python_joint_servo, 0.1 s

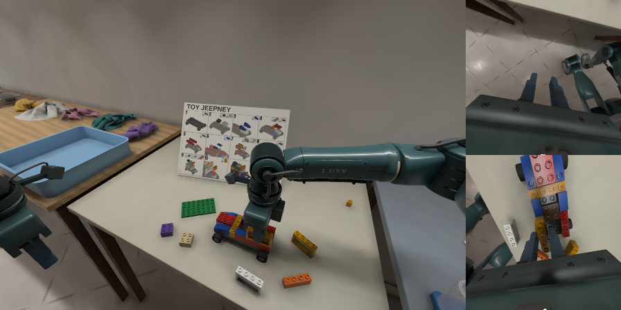R joints 91 33 -95 112 -92 86 18, 401 -96 85, 1 -1 -100, 87 -49 1, 21. L joints 114 80 -107 127 97 -93 14, 340 326 149, 0 0 -100, -53 -85 0, 26. Torso joints 291. Base. Camera 119 -7 490, 84 -7 -53, -8 -100 0
right.servo_j([1.587, 0.582, -1.664, 1.953, -1.601, 1.498, 0.310])
right.gripper.move(0.021)
left.servo_j([1.983, 1.392, -1.862, 2.214, 1.698, -1.615, 0.253])
left.gripper.move(0.026)
torso.move(0.291)
base.move(0.000, 0.000, 0.000)

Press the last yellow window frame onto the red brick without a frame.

right.servo_j([1.587, 0.582, -1.664, 1.952, -1.600, 1.499, 0.311])
right.gripper.move(0.029)
